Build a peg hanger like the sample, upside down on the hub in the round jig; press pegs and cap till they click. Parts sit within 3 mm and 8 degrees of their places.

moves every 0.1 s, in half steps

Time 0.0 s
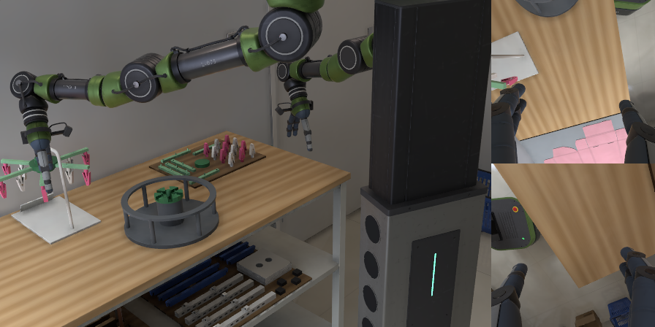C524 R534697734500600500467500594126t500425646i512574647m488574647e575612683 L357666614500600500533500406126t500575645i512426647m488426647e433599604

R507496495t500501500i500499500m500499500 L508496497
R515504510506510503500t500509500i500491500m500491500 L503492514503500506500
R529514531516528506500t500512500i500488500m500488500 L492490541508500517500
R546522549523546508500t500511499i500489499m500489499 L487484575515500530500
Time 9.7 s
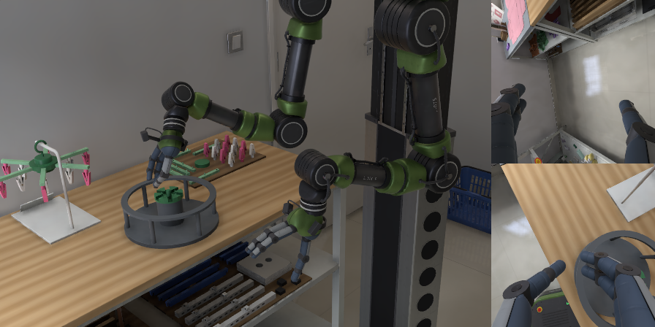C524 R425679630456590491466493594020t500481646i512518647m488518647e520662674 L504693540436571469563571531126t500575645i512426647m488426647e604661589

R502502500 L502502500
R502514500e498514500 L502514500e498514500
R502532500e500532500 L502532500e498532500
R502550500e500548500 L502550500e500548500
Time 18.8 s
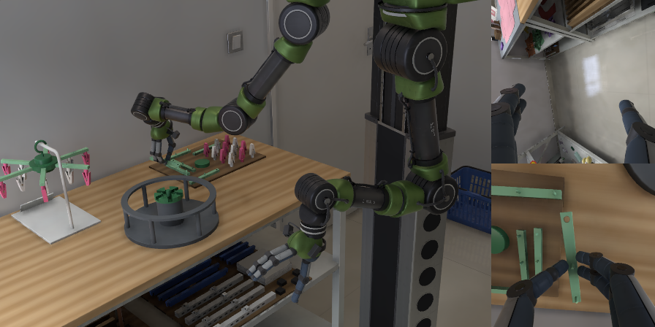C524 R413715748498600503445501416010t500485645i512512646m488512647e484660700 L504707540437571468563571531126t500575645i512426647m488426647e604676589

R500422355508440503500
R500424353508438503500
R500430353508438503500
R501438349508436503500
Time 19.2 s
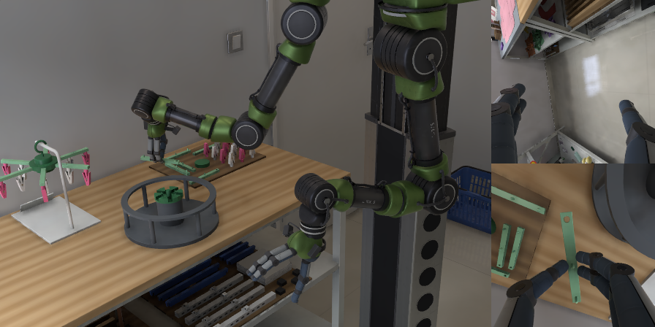C524 R413703725495600506475504403010t500485645i512512646m488512647e493668688 L504707540437571469564571531126t500575645i512426647m488426647e604676589

R499450347510434501500
R499462343510434501500
R497470341510432501500
R500476339510432499500
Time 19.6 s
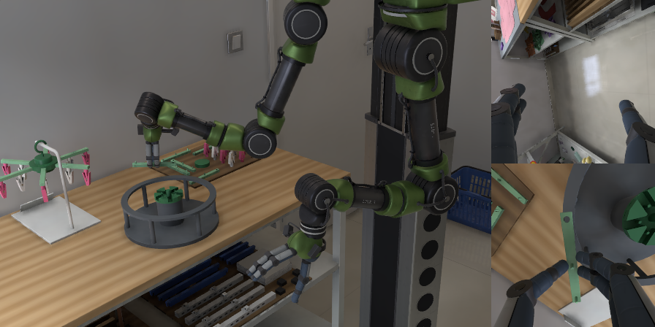C524 R412697700492599509511510401010t500485645i512512646m488512647e500672679 L504708540437571469564571531126t500575645i512426647m488426647e604676589

R500482339512432499500
R500490339512432499500
R500502339512432499500
R497512341512434499500
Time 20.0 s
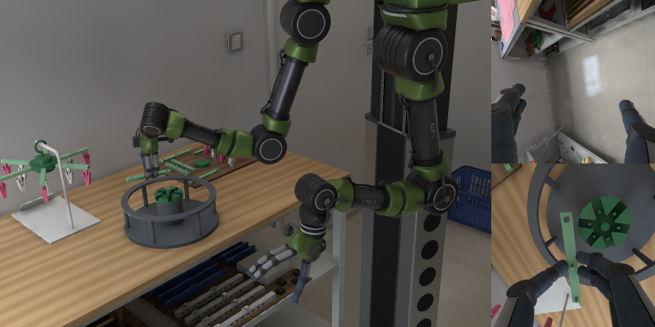C524 R412696675488598513546517413010t500485645i512512646m488512647e505673672 L504708540437571469563571531126t500575645i512426647m488426647e604676589

R498526359512442499500
R499540389510454499500
R501544426506468499500
R502536460
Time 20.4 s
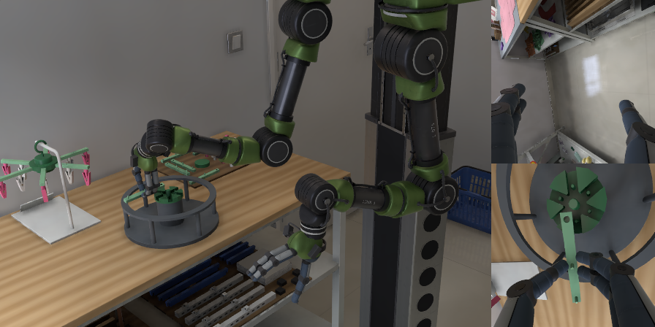C524 R411701659486598516565521427010t500485645i512512646m488512647e508674668 L504708540437571469563571531126t500575645i512426647m488426647e604676589

R502522484
hold
hold
R502500500
hold
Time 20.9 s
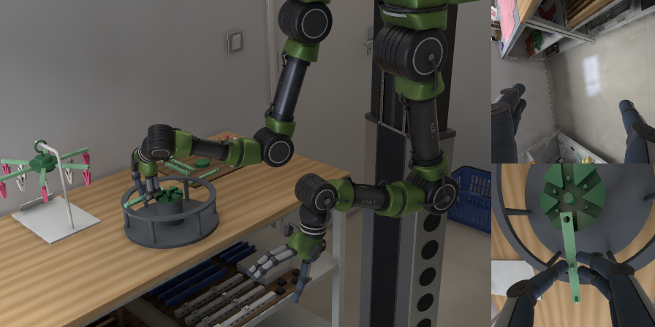C524 R411704657486598515568521429010t500485645i512512646m488512647e509674667 L504708540437571469563571531126t500575645i512426647m488426647e604676589

hold
R502506502496500500500
R504514502492502499500
R504518502
R504516502
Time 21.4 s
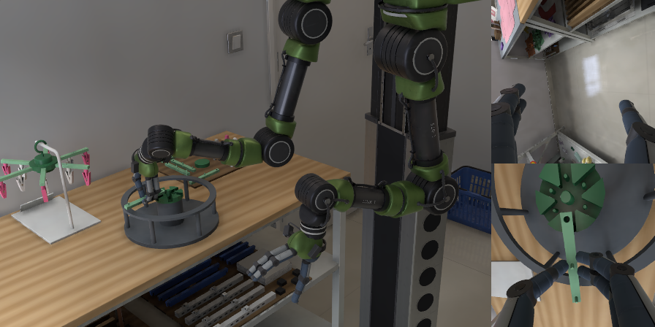C524 R411706657486598513567519428010t500485645i512512646m488512647e509674668 L504708540436571469563571531126t500575645i512426647m488426647e604676589

hold
R502504500
R504502498
R504500498498500498500
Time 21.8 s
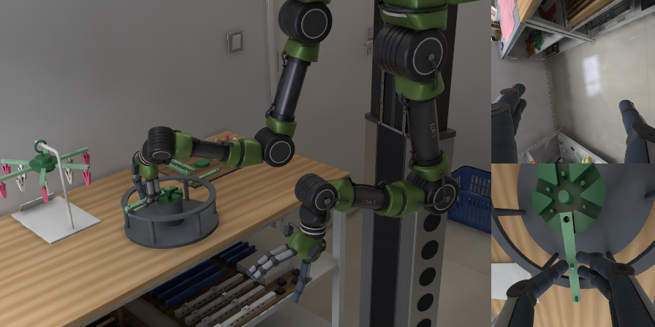C524 R411707657486598512567518428010t500485645i512512646m488512647e509675668 L504708540436571469563571531126t500575645i512426647m488426647e604676589

R504500500495500493500
R500502502489500489500
R498504504482500482500
R495506506478500480500
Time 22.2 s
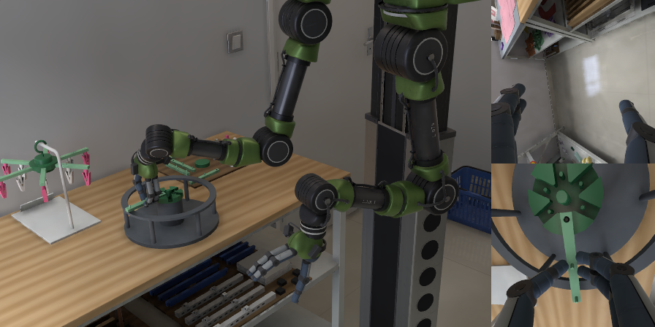C524 R412708657491599507568511427010t500485645i512512646m488512647e508674668 L504708540436571469563571531126t500575645i512426647m488426647e604676589

R495508506480500480500
R499510506483500484500
R500508504
hold
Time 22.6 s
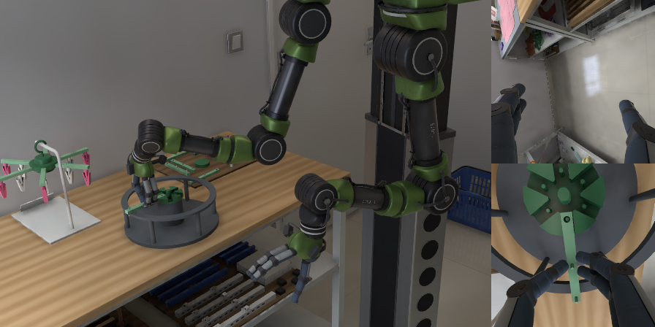C524 R411710657501600498568498427010t500485645i512512646m488512647e504673669 L504708540437571469563571531126t500575645i512426647m488426647e604676589

R502500500
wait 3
Rt500504499i500496499
R502498500t500501500i500499500m500498500
Rt500499500i500501500m500501500
Rt500498500i500502500m500502500
Rt500497500i500503500m500504500
R502494500t500497500i500503500
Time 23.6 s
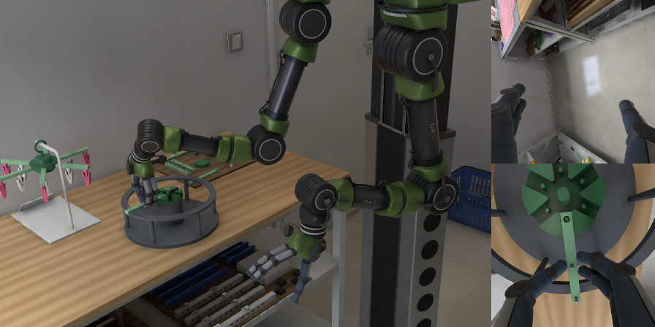C524 R411710657501600497568497427013t500483646i512514647m488514647e503673669 L504708540437571469563571531126t500575645i512426647m488426647e604676589

R502472500t500499500i500504500m500504500
R503448506500502500500
R504438537500514500500
R509442577500528500500
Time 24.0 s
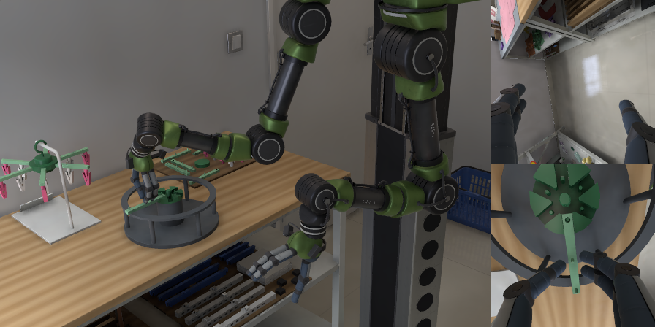C524 R411704658501600497567497426019t500481646i512518647m488518647e502672669 L504708540436571469563571531126t500575645i512426647m488426647e604676589

R513456618502544500500
R518468646502554498500
R520482663502560498500
R522492671502562498500
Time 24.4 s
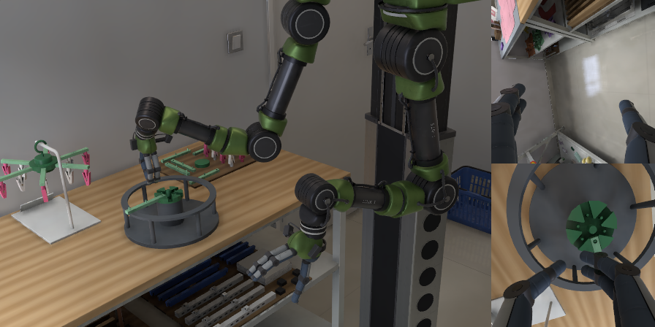C524 R413698679501600497546497411019t500481646i512518647m488518647e501672674 L504708540436571469563571531126t500575645i512426647m488426647e604676589

R521504673502562498500
R522514671504564498500
R520520671504564498500
R520522671504564498500
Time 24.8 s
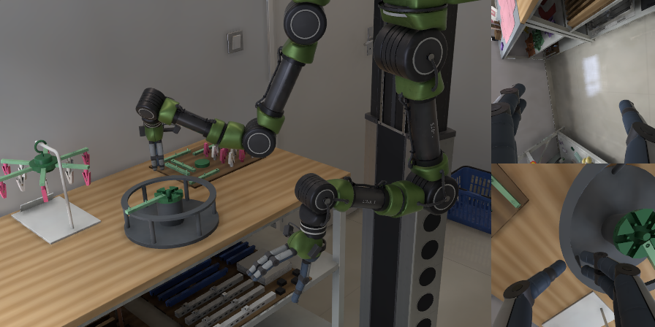C524 R416700706501600498513498401019t500481646i512518647m488518647e499672681 L504708540436571469563571531126t500575645i512426647m488426647e604676589

R522524671504564500500
R522526671504562500500
R522528671502562500500
R522528671502562500500
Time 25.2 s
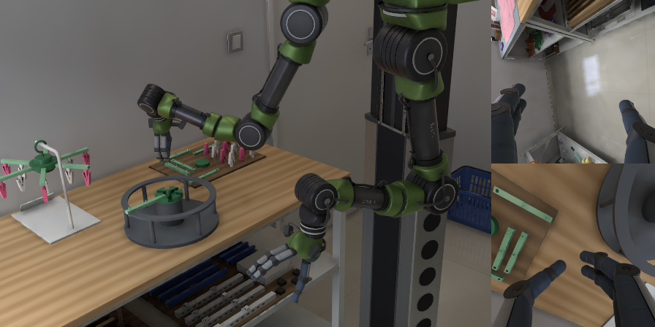C524 R418703729500600498483498402019t500481646i512518647m488518647e495669691 L504708540436571469563571531126t500575645i512426647m488426647e604676589

R522530669502564500500
R522532669504562500500
R520534665504562500500
R521536659504558500500
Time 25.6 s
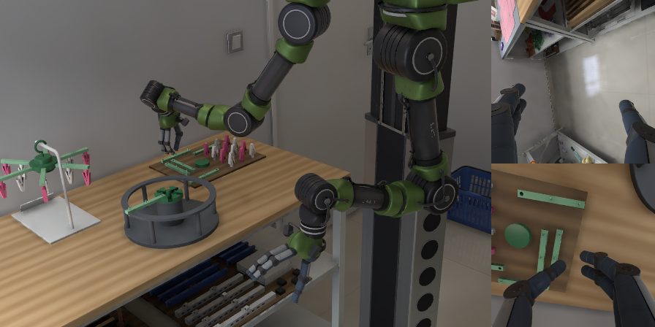C524 R421710759500600499447499415019t500481646i512518647m488518647e488662704 L504707540436571469563571531126t500575645i512426647m488426647e604676589

R519538634504550500500
R516540604502540500500
R512530563502526500500
hold
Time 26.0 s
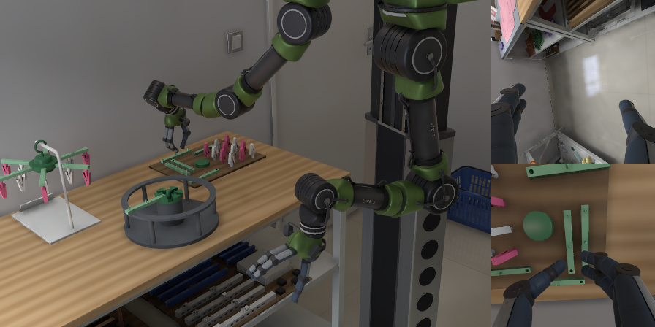C524 R424716778500600500428500430019t500481646i512518647m488518647e481652716 L504707541436571469563571531126t500575645i512426647m488426647e604676589

R505504511
hold
hold
hold
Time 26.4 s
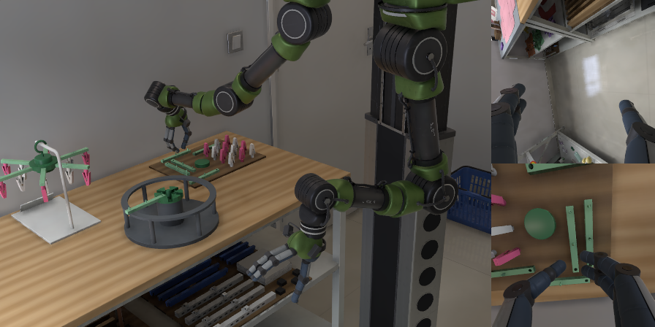C524 R424717779500600500427500432019t500481646i512518647m488518647e481651717 L504708540437571469563571531126t500575645i512426647m488426647e604676589

R502522500
R502548500
R502570500
R502576500
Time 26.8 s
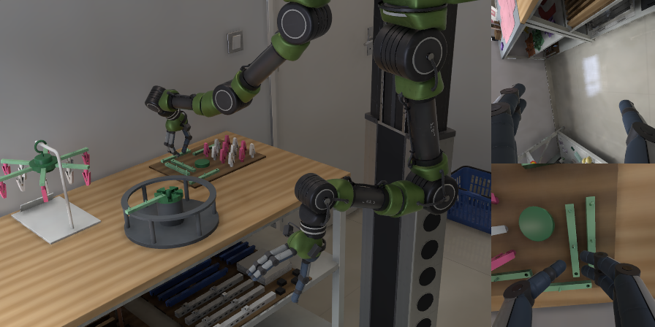C524 R424723780500600500427500432019t500481646i512518647m488518647e479649718 L504707540437571469563571531126t500575645i512426647m488426647e604676589

R502566500
R502552498
R502530498
hold
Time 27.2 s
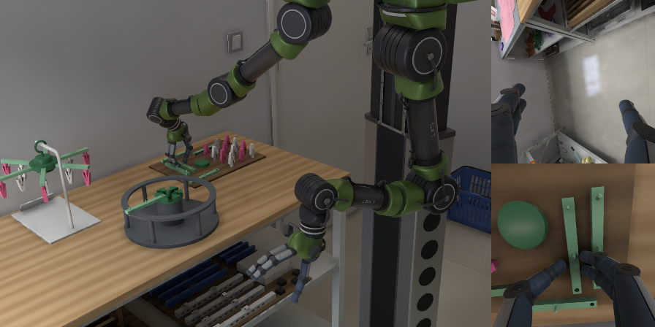C524 R424732780500600500427500432019t500481646i512518647m488518647e476644721 L503707540437571469564571531126t500575645i512426647m488426647e604676589

hold
hold
Rt500499500
hold
Rt500504500i500496500m500495500
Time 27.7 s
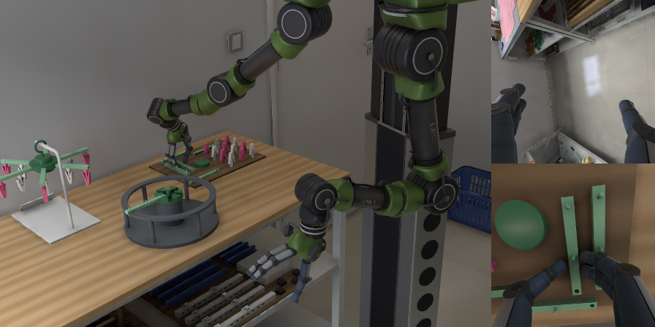C524 R424732780500600500427500432019t500481646i512518647m488518647e475644721 L504708540437571469563571531126t500575645i512426647m488426647e604676589

Rt500505500i500495500
Ri500495500m500494500
Rt500506500i500495500m500494500
Rt500501500i500499500m500493500
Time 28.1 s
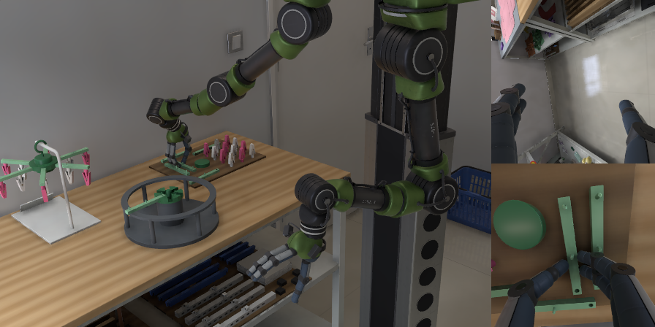C524 R423732780500600500427500432012t500486646i512514647m488515648e475644721 L504708540437571469563571531126t500575645i512426647m488426647e604676589

Rm500493499
Ri500500499m500492499
Rt500505498i500496498m500495498
Rt500509497i500493498m500493497
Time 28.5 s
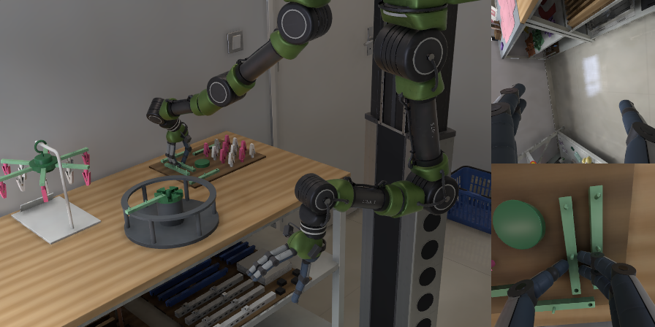C524 R423732779499600500427500432011t500486646i512514647m488514648e475644721 L504708540437571469563571531126t500575645i512426647m488426647e604676589

hold
R506498501m500492497
R506480501t500506498
R506458497500502500500
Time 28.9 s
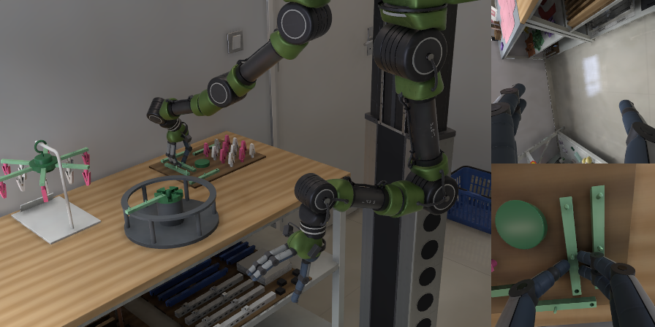C524 R424732780500600500427500432010t500487646i512513647m488514647e476645721 L503708541437571469564571531126t500575645i512426647m488426647e604676589

R502434480505514509500m500493498
R498418456508530517500
R496416417509556527500
R493420387508576539500
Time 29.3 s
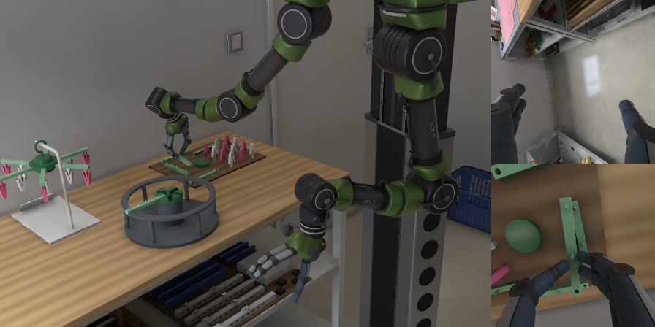C524 R422720773491599505416495446010t500487646i512513647m488514647e483655714 L504707540437571469563571531126t500575645i512426647m488426647e604676589

R492434375509584557500
R494446375509582573500
R496452375500582582500
R497450369484582585500
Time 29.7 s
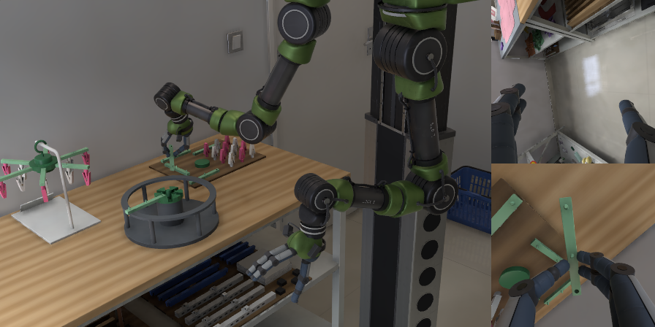C524 R420712756464591519407467481010t500487646i512513647m488514647e498668699 L503708540437571469564571531126t500575645i512426647m488426647e604676589

R493448363462582579500
R490446356445580571500
R486446354426578559500
R484446350411574546500
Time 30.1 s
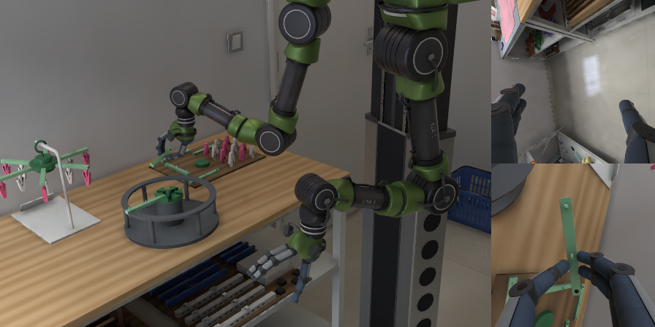C524 R417704735439576522430435530010t500487646i512513647m488514647e512675690 L504707540437571469563571531126t500575645i512426647m488426647e604676589

R482446350401574529500
R482448352397572508500
R482458358397570482500
R481472366404568458500
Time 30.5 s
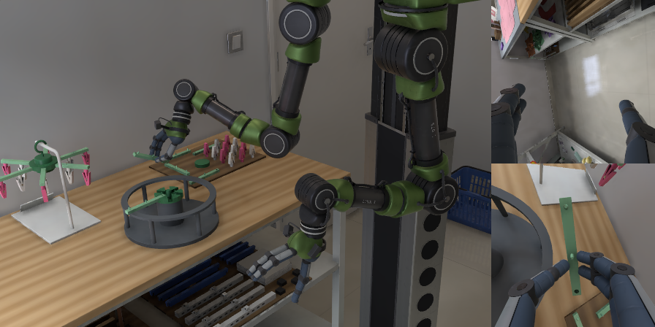C524 R414696709439579505463466586010t500487646i512513647m488514647e515676687 L504707540436571469563571531126t500575645i512426647m488426647e603676589

R480486377416566438500
R479494385429564421500
R479504385442568418500
R481516384453572423500
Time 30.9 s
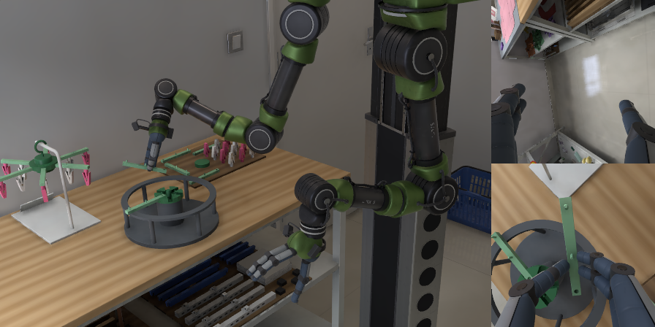C524 R411696691474596488494511599010t500487646i512513647m488514647e503672689 L503708540437571469564571531126t500575645i512426647m488426647e604676589

R486534396468566439500
R490546417478554454500
R495542447489534473500
R499530474
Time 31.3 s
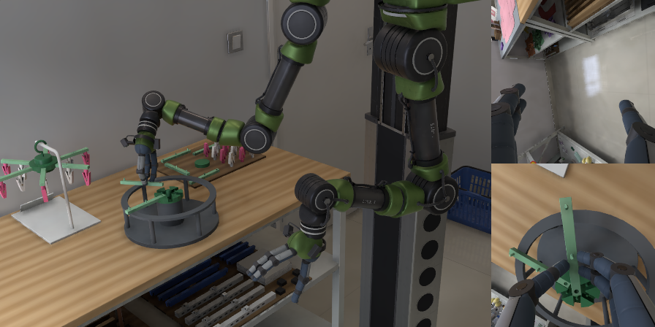C524 R409703678494598481525520595010t500487646i512513647m488514647e499671686 L504708540437571469563571531126t500575645i512426647m488426647e604676589

R501516490
R502508498
hold
hold
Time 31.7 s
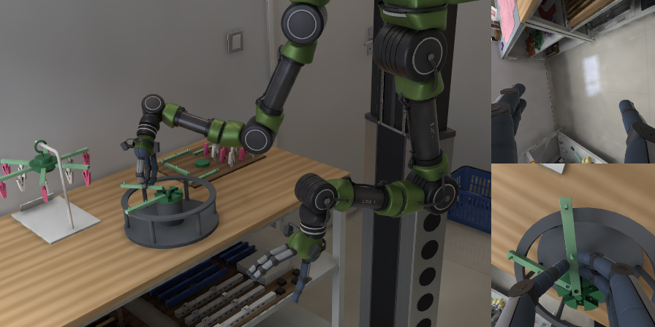C524 R409704677495598481527520594010t500487646i512513647m488514647e499671686 L504708540437571469563571531126t500575645i512426647m488426647e604676589

hold
R504504500502502502500
R506508501506504503500
R506512501506504503500
R506512501504504502500
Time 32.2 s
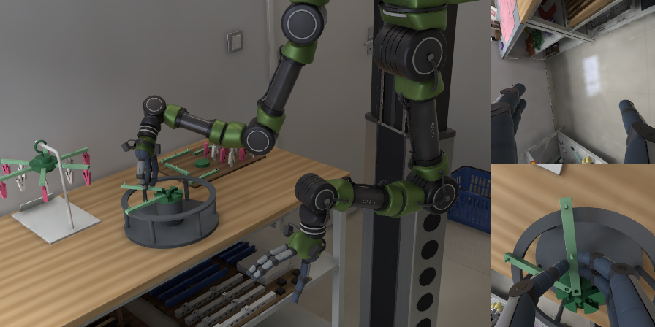C524 R409706677493598483528519594010t500487646i512513647m488514647e501672686 L504708540437571469563571531126t500575645i512426647m488426647e604676589

hold
hold
R502500502
R504500502502500500500i500493497m500494498
R502500500508500499500
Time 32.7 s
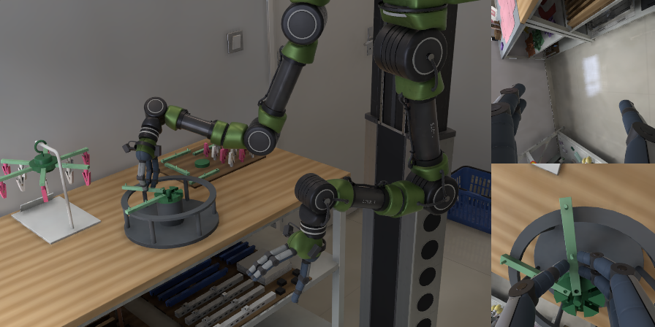C524 R410707678493598483529518594010t500487646i512513647m488514647e502672685 L504708540437571469563571531126t500575645i512426647m488426647e604676589

R502502498517500496500
R501504494525500492500
R501506492529500491500
R501508492527500493500
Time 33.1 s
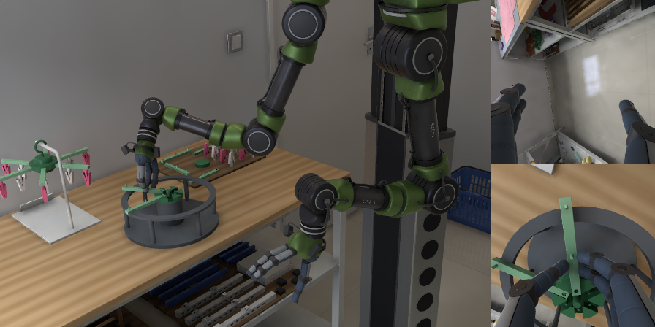C524 R410708677496600494529507595010t500486646i512513647m488513647e500672684 L504708540437571469563571531126t500575645i512426647m488426647e604676589

R501510494521500494500
hold
hold
R502500500
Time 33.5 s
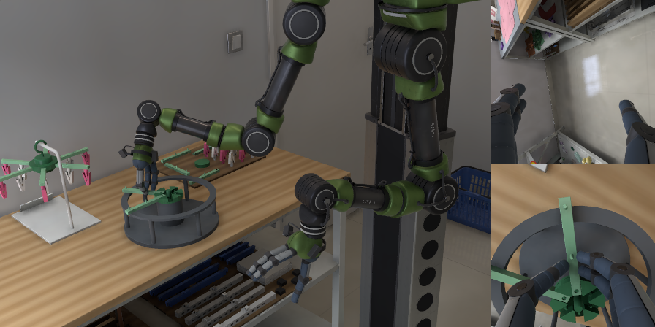C524 R409709677499600503529498596010t500486646i512513647m488513647e499672682 L504708540437571469563571531126t500575645i512426647m488426647e604676589

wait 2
Rt500503499i500497499m500497499
Rt500499500i500499500m500499500
Rt500499500i500502500m500502500
Rt500498500i500503500m500503500
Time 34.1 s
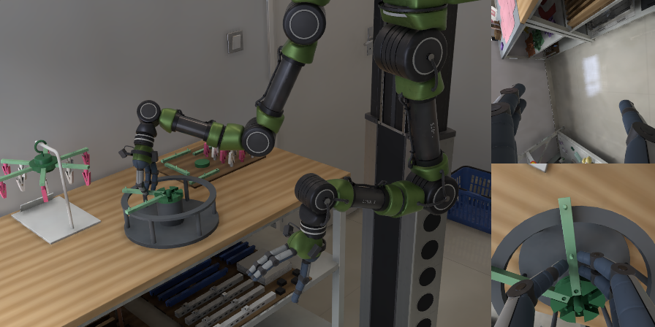C524 R409709677499600503529497596011t500485646i512513647m488514648e499672682 L504708540437571469563571531126t500575645i512426647m488426647e604676589

Rt500497500i500504500m500504500
R502494500t500496500i500504500m500504500
R502474500i500502500m500502500
R506452505500502500500m500501499
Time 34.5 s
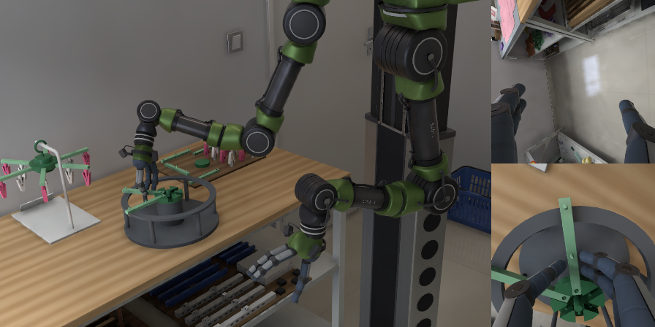C524 R409709677499600503529497596020t500481646i512518647m488518648e499671682 L504708540437571469563571531126t500575645i512426647m488426647e604676589

R513440529500514500500t500500499m500500499
R526444563498528500500
R539460600498546500500m500499500
R550478627496558500500
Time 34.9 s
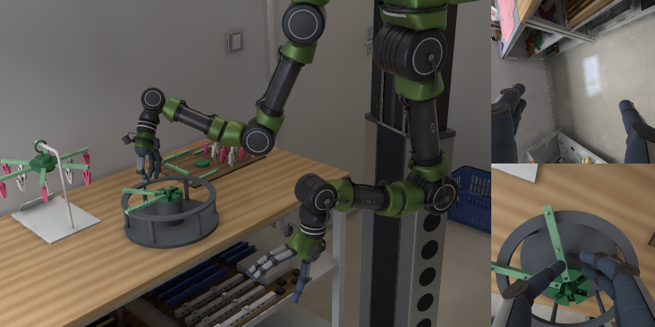C524 R412700685499600502540498591020t500481645i512518647m488518647e500672684 L504708540437571469564571531126t500575645i512426647m488426647e604676589

R554494644496566498500
R558502652498568498500
R558506652498568498500
R558508652498570498500
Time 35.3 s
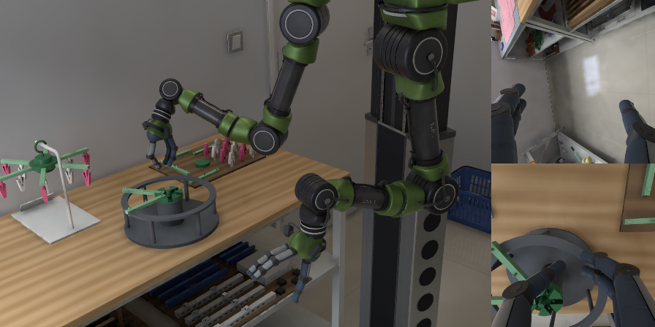C524 R420700708500600500570500571019t500481645i512518647m488517647e507674689 L504707540436571469563571531126t500575645i512426647m488426647e604676589

R560510652498570498500
R560512652498570496500
R559514654500570496500
R559514654500570496500
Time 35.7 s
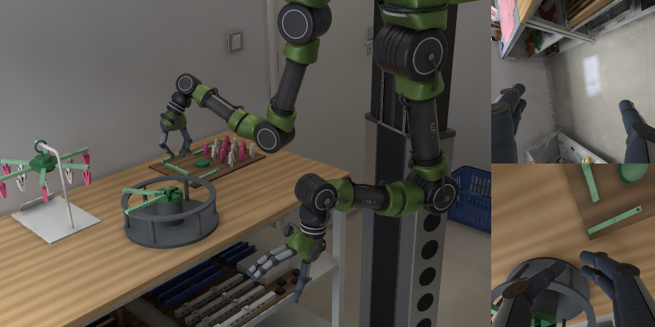C524 R429702732502600498592499540019t500481645i512518647m488517647e512674694 L504707540436571469563571531126t500575645i512426647m488426647e604676589

R558516652500570496500
R558516652500570496500
R558516652501570494500
R560516652501570494500
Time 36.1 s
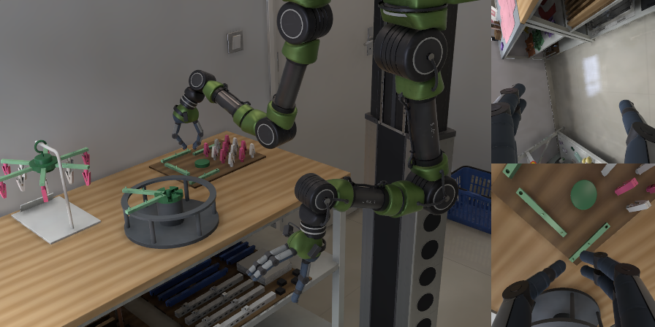C524 R438705756503600496600497503019t500481645i512518647m488517647e512673700 L504707540436571469563571531126t500575645i512426647m488426647e603676589

R558518652503568494500
R558520652503568494500
R558520652503568492500
R558522652503568492500
